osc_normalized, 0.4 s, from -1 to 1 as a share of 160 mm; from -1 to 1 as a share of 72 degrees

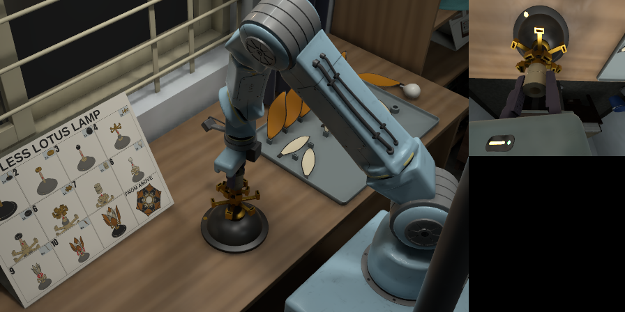R 466 30 171, 0 0 -100, 25 -97 0, 32. Base. Camera -205 781 1139, 50 -54 -67, -73 -69 2

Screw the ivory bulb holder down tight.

[-0.061, 0.008, -0.001, -0.006, 0.003, -0.510, 1.00, 0.000, 0.000, 0.000]
